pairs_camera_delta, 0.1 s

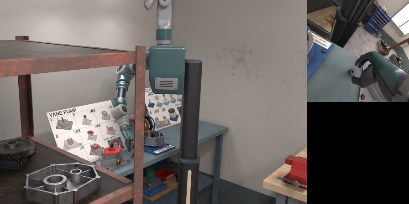R -111 262 1792, -4 97 23, 65 20 -73, 36, tips 15 21 124, 24 72 126, 6 72 125, -10 40 66, -21 39 59. Base. Camera 706, 3 -97 -23

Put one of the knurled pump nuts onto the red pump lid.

position x=+1 y=+13 z=+4 grip=-1 thumb thumb_x=+0 thumb_y=-1 thumb_z=+0 index index_x=+0 index_y=+0 index_z=+0 middle middle_x=+0 middle_y=+1 middle_z=+0 ring ring_x=+0 ring_y=+0 ring_z=-1 little little_x=+0 little_y=+0 little_z=+0
